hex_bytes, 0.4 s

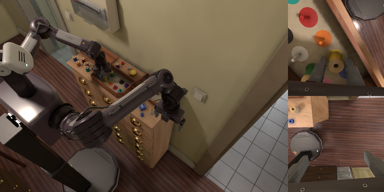R 91 808 410, 0 100 0, 81 0 -59, 110. L -294 1047 870, 0 100 0, -98 0 -20, 37. Base. Camera 1087, -2 83 56, 100 2 0

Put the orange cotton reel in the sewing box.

80380480280080080000077487765C806809780AAC800800800
